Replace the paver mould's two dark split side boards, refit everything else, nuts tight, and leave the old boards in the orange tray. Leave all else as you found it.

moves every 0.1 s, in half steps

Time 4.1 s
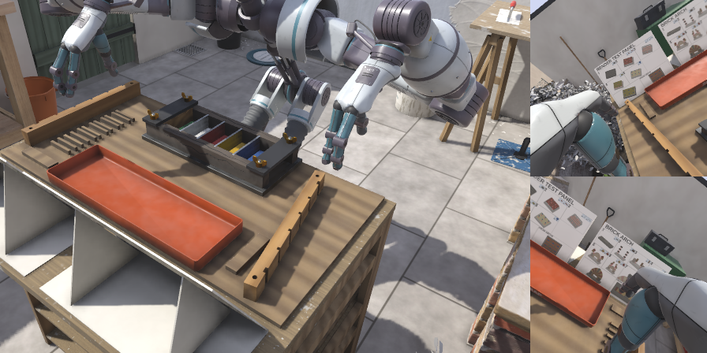C536 R394631523500600501443501418119t521486652i530630654m506630655e341612631 L546626453500600500556500583119t521513652i530370654m506370654e633638530

hold
B498502500
B493506500
B487512499
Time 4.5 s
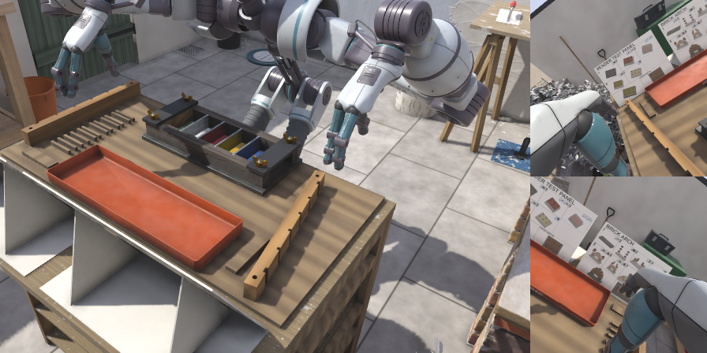C536 R396632524501600501443501418119t521486652i530630654m506630655e342612631 L548626453501600500556499583119t521513652i530370654m506370654e634638531

B480518498
B474523498
B468528498
B464531498
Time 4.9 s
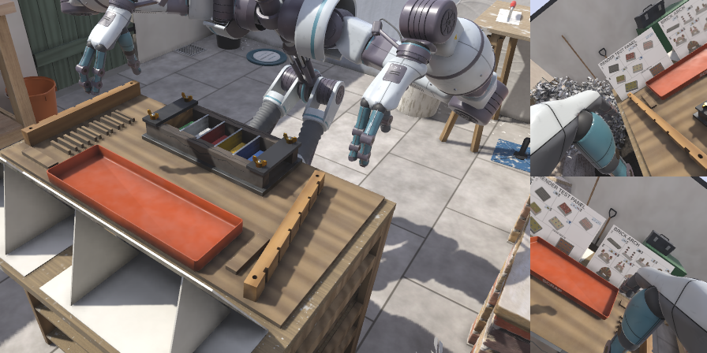C536 R411631528500600501443501418119t521486652i530630654m506630655e356612636 L562626457500600500556499583119t521513652i530370654m506370654e647638534

B461534498
B460536498
B459537497
B460536497
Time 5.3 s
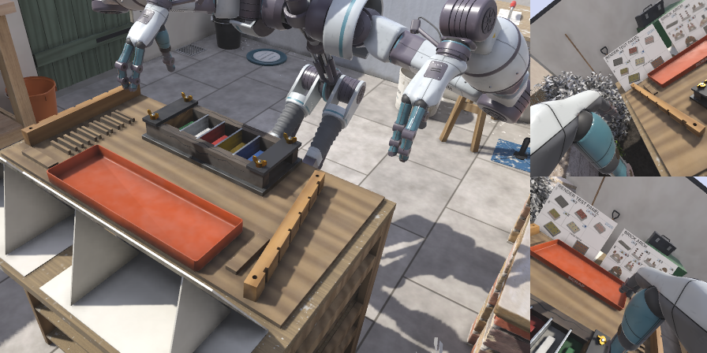C536 R433631535500600501442501418119t521486652i530630654m506630655e378612643 L583626463500600500557500582119t521513652i530370654m506370654e668638538

B461534497
B464532498
B468529498
B473524498
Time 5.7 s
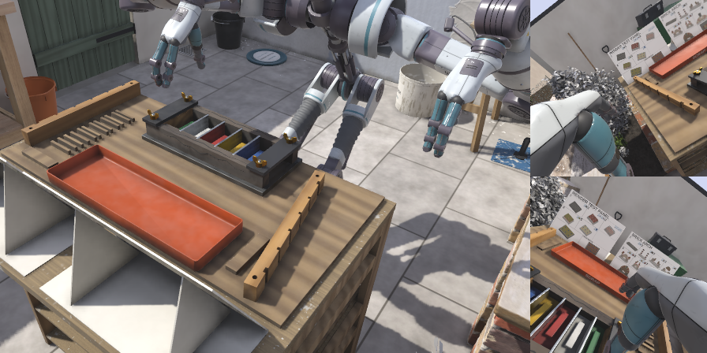C536 R451631541500600500442500419119t521486652i530630654m506630655e398612649 L602626467500600500557500582119t521513652i530370654m506370654e688638542

B478519498
B484514499
B491508500
hold
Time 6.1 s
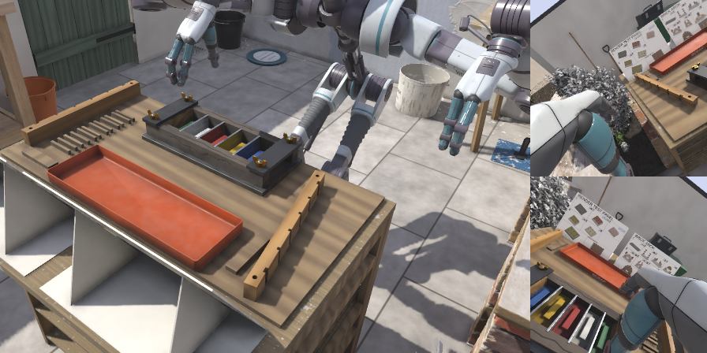C536 R459631543500600500441500419119t521486652i530630654m506630655e407612652 L609626469500600500558500582119t521513652i530370654m506370654e697638544

hold
hold
hold
hold
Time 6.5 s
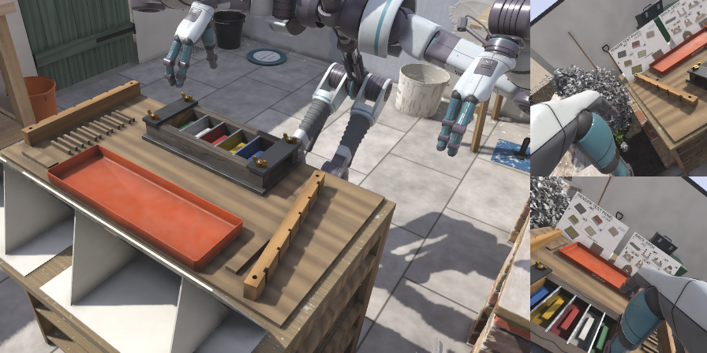C536 R458631542500600501441501419119t521486652i530630654m506630655e407612651 L608626469500600500558500582119t521513652i530370654m506370654e697638544

hold
hold
hold
hold
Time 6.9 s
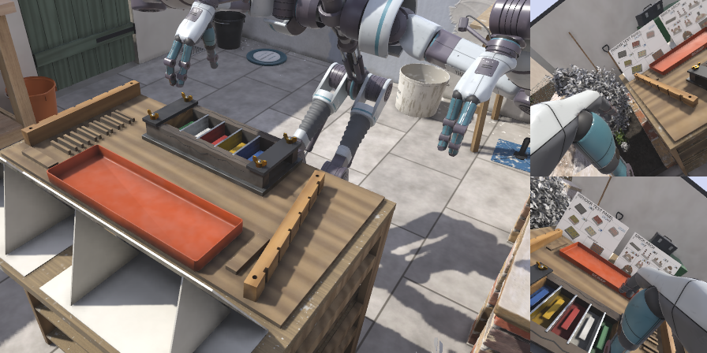C536 R458631542500600501441501419119t521486652i530630654m506630655e407612651 L608626469500600500558500582119t521513652i530370654m506370654e697638544

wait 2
Li499500500m500504500
Li497500500m500529496
Li494500499m501562475
Li493500499m502564452
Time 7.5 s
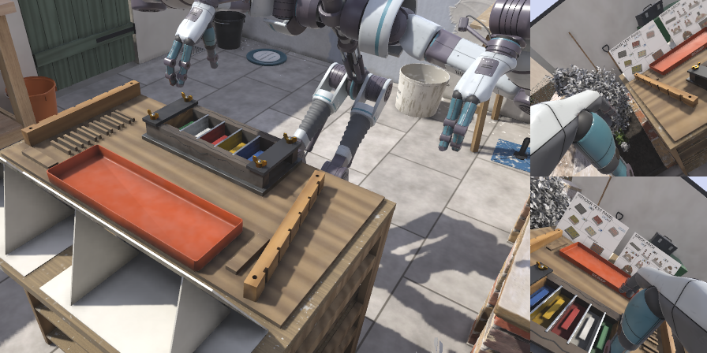C536 R458631542500600501441501419119t521486652i530630654m506630655e407612651 L608626469500600500558500582106t521514652i527371653m506402649e697638544

Lm502542448
Lm502516467
Lm501505488
Lm500502493
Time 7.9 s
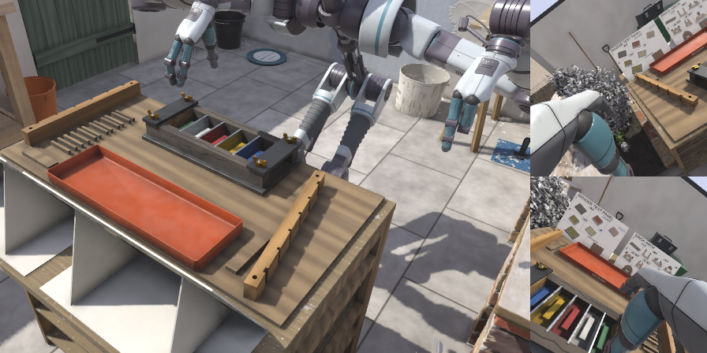C536 R458631542500600501441501419119t521486652i530630654m506630655e407612651 L608626469500600500558500582085t521514652i522371653m508445598e697638544

Lm500501495
hold
hold
Ri498500500m500485500
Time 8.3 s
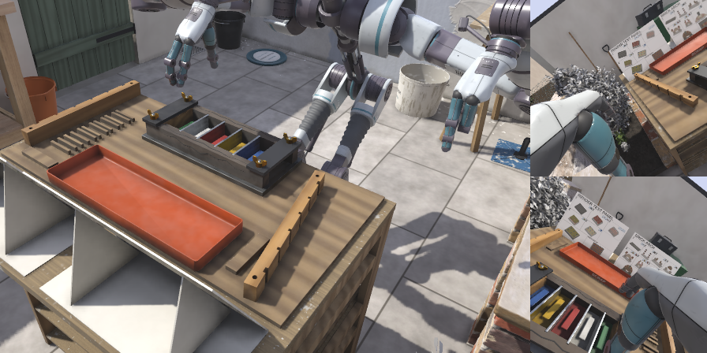C536 R458631542500600501441501419119t521486652i530630654m506630655e407612651 L608626469500600500558500582085t521514652i522371653m508446593e697638544

Ri495500500m500452488
Ri493500499m502431459
Ri494500499m503443442
Rm503472453
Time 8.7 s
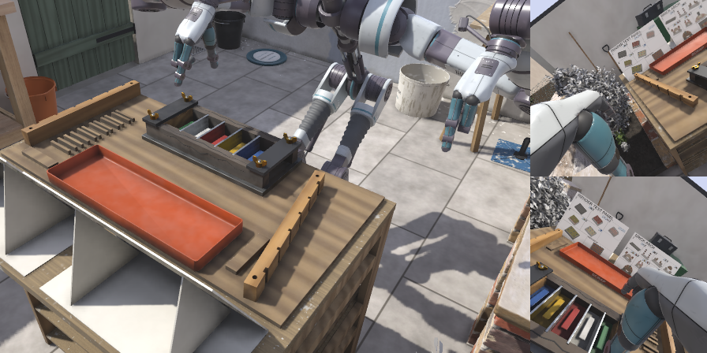C536 R458631542500600501441501419086t521486652i523629653m508557607e407612651 L608626469500600500558500582085t521514652i522371653m508446593e697638544

hold
Rm500499493
hold
hold
R499504511t500501500i499495501 L480508516t500499500i499505501
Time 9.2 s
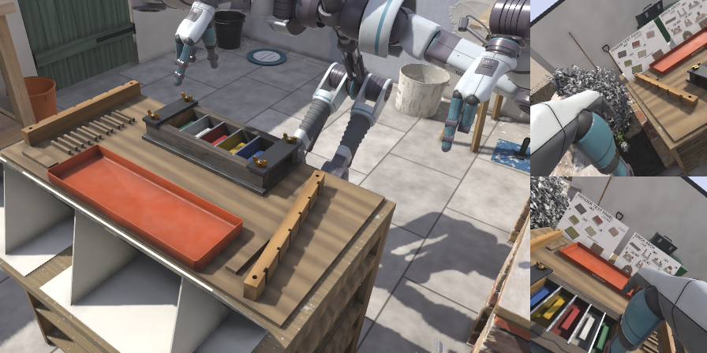C536 R458631542500600501441501419085t521486652i522629653m508554593e407612651 L608626469500600500558500582085t521514652i522371653m508446593e697638544

R498510521t500504501i499489502 L455514533t500496501i499511502
R494516531t500507501i500486502 L437520549t500493502i500514502
R495518535t500509501i500487501 L428522555t500491501i500513501
R495516535t500510500i500488500 L433522552t500489500i500511500
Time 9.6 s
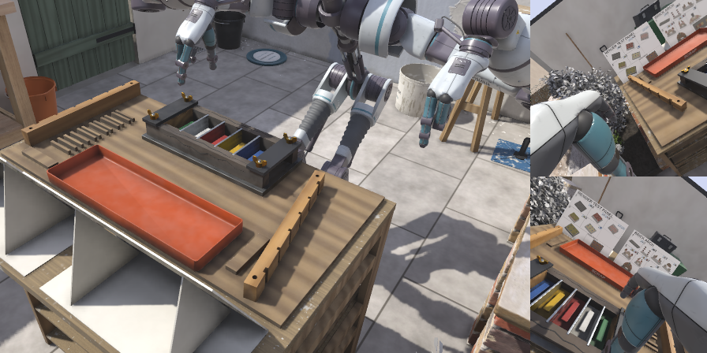C536 R457634548500600500441500419071t522493653i521615655m508554593e405614657 L596630478501600500558499582071t522507654i521385655m508446593e698634544

R496514530t500511500i500489500 L443516543t500489500i500511500
R495514528t500511500i500489500 L450514537t500490500i500511500
R499512525t500511500i500495500 L459512532t500490500i500505500e523380531
R496510524t500511500i500495500 L464508527t500489500i500505500e514384529
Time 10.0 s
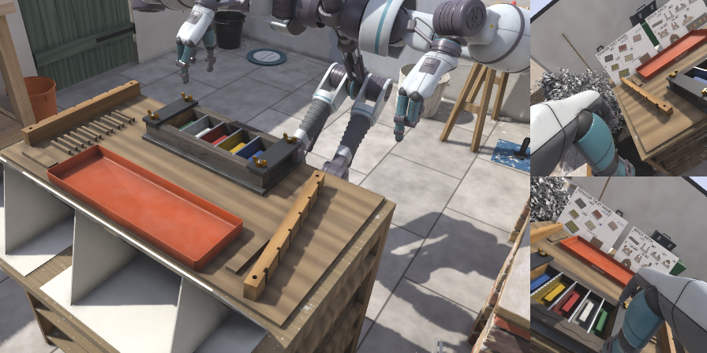C536 R457637554500600500441500419051t522507653i521602655m508554593e404616663 L586633486501600500558499582052t522494654i521398655m508446593e702614549

R498510521t500502500i500498500 L463508525t500490500i500503500e500412516
R497510518t500510500i501486499m500500497 L465510522t500496500i501508500m500500499e496442507
R497510518t500501500i500499500m500500499 L467512522t500501500i500501500e490452503
R497514528t500505500 L453514532t500499500
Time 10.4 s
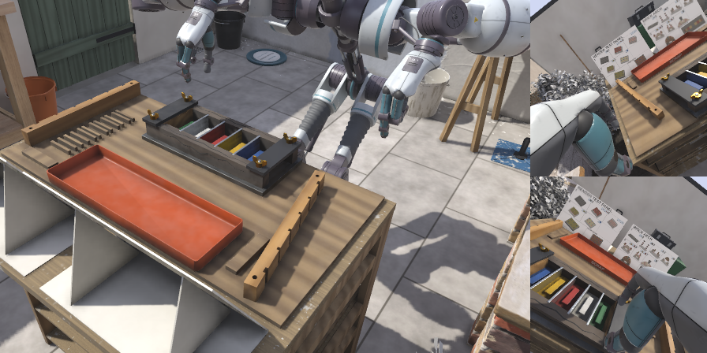C536 R456639559500600501441501419038t522515653i522593654m508554591e403617668 L578636491501600500558499582041t522486653i522403655m508446593e701597552

R496518538m500500502 L433520550t500497500
R492522548m500500501 L419524562i500499500
R490524548 L418526562
R492524548e496506559 L419526560
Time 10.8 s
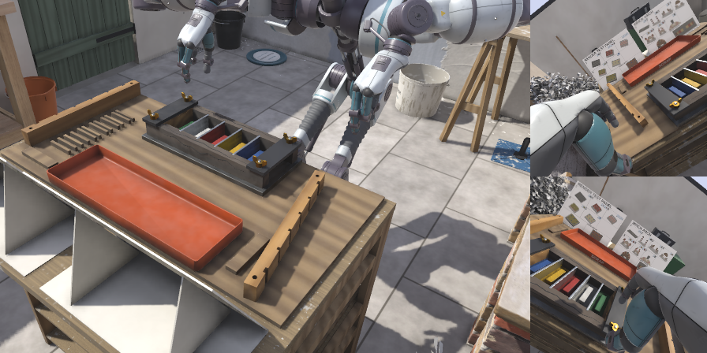C536 R455643568500600500441500419040t522516653i521599655m508554593e402620677 L563640503501600500557499582040t522484653i522401655m508446592e691575550

R494522545e497504559 L421526559
R494520545e499508556 L421526561
R493522543500498500500e501510556 L419526562
R496522536e501508549 L421526561
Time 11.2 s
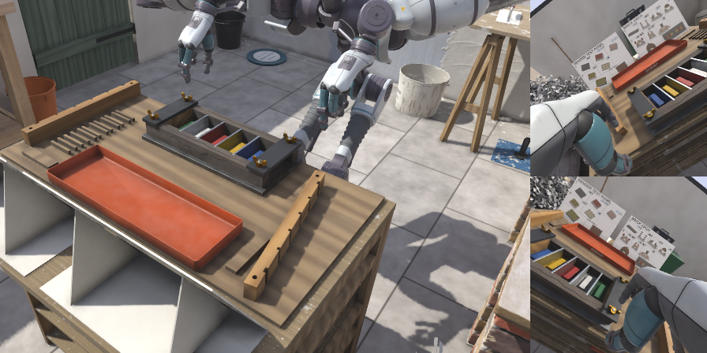C536 R454648578500600500442500419040t522517653i521599655m508554593e402621690 L546646516501600500557500582040t522484653i522401655m508446592e672557545

R495520528e502508539 L424524556
R498520517e501506527 L441528543
R500520508 L464532527
R502514501 L485524512
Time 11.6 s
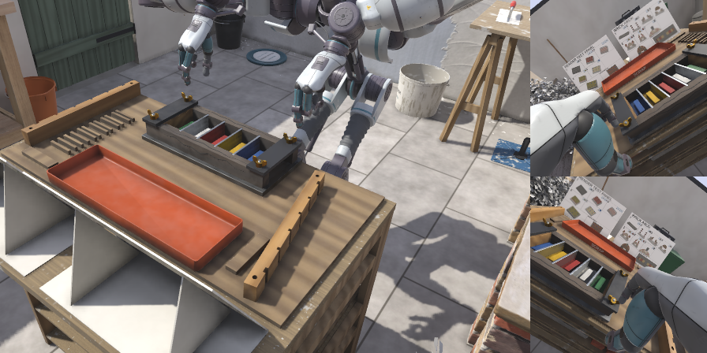C536 R453652582500600500442500418040t522517653i521599655m508554593e402623696 L534652525501600500557500582040t522484653i522401655m508446592e654548540

R502506499 L497510503
hold
hold
hold
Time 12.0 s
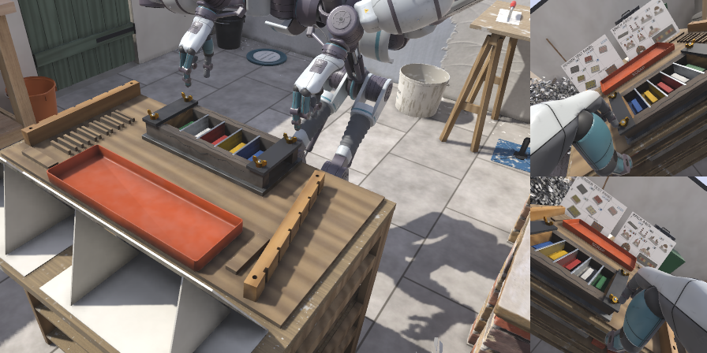C536 R453653582500600500442500418040t522517653i521599655m508554593e403623696 L533653526500600500557500582040t522484653i522401655m508446592e653549539

hold
hold
hold
R498514501 L485508512
R496530501 L471516524
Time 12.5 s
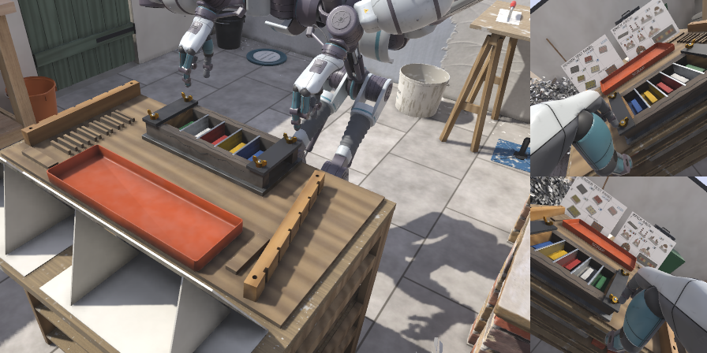C536 R453654582500600500442500418040t522517653i521599655m508554593e403623696 L532654526500600500557500582040t522484653i522401655m508446592e651548539

R494538502 L474530520e467516470
R496534501 L489536507e489544460
R495520497498502501500 L495526497e494536471
R491506496 L489510497
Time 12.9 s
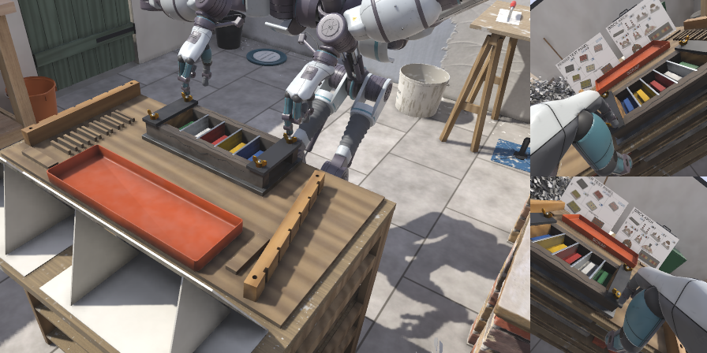C536 R452661582500600500442500419040t522517653i521599655m508554593e403626698 L528660529500600500558500582040t522484653i522401655m508446592e646553533

R485500498 L485500498
R482500495 L482498497
R482502486 L482500488
R482502478i499504500 L482502480
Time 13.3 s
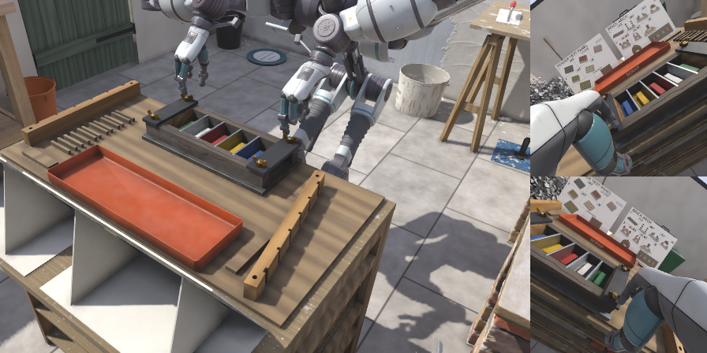C536 R449660581500600500442499419038t522517653i522596655m508554593e403627699 L525660528500600500557500582039t522484653i522403655m508446592e642552532

R488502470 L486502471i500497500
R497500466i499505500 L493500467
R510500468e498496461 L507500467i499495500
R522500473i500504500 L519500470
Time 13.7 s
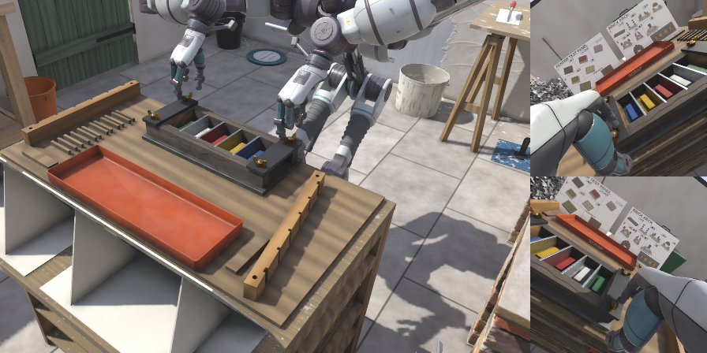C536 R447661575500600500441500419040t522517653i521600655m508554593e402627693 L524660522500600500558500582039t522483653i522402655m508446592e642553531

R533498483 L530500479
R535500492500498500500i501501500 L535500490i499497500
R533500506i501499500 L534500503i499499500
R530500517 L531500514
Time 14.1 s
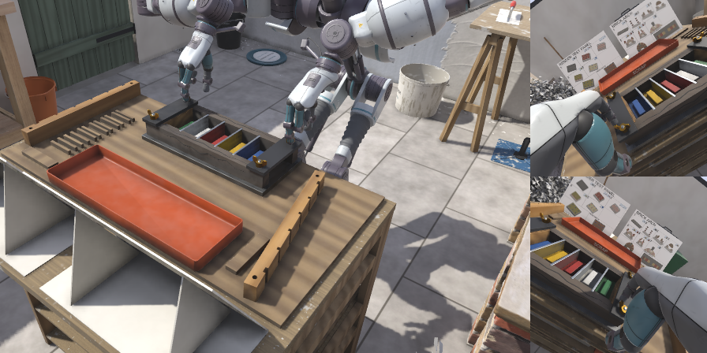C536 R454661573500600500442500419042t522517653i521603654m508554593e402627686 L530660519500600500558500582041t522483653i521397655m508446592e651556532

R522498527i501496500 L523500525i499502500
R513498534i501495500 L515498531i500504500
R497500536i501494500 L501498535i500505500
R486500533i501493500 L489500534i501506500
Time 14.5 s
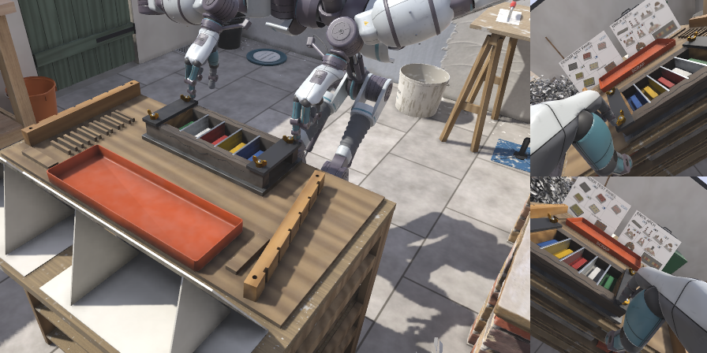C536 R457660578500600500442499418041t522517653i522602655m508554593e402627691 L534660525500600500557500582042t522484653i520396655m508446592e653556534

R474500526i500494500 L477500529i501507500
R467500515i499496500e503490541 L470500519i501507500
R463500502 L465500508
R464500489 L463500494
